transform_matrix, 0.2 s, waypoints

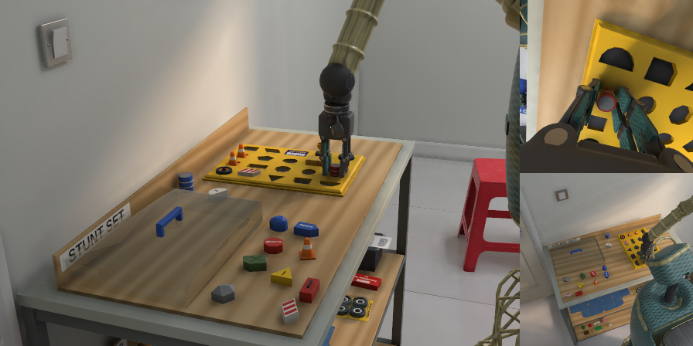R 591 -230 845, 1 0 -100, 100 -7 1, 32. Camera 295 1398 1512, 27 -88 -38, -96 -28 -3
matrix: 0.069 0.998 0.005 0.591 0.998 -0.069 0.002 -0.230 0.002 0.005 -1.000 0.845; gripper: 0.032

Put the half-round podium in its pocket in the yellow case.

matrix: 0.067 0.998 0.006 0.591 0.998 -0.067 -0.003 -0.229 -0.002 0.006 -1.000 0.847; gripper: 0.030
